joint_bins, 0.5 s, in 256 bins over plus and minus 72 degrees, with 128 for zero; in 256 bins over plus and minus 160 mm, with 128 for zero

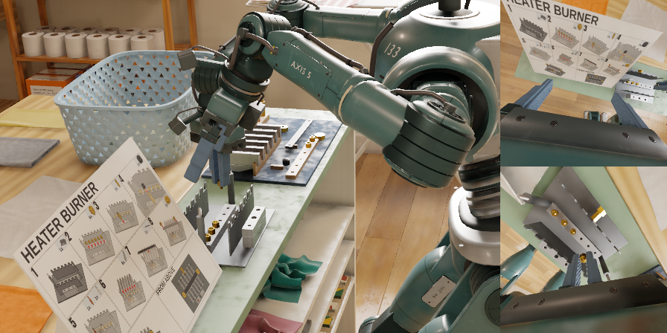R joints 93 17 -99 91 93 -82 18, 456 -20 114, 0 0 -100, 82 -57 0, 12. L joints 0 101 28 128 98 -82 39, 386 337 314, 47 -3 -88, -7 -100 -1, 110. Torso joints 375. Base. Camera 88 1441 792, 19 -90 -40, -98 -18 -5

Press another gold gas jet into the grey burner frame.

118 123 124 121 120 135 127 0 128 128 128 128 128 128 128 255 128 128 128 128
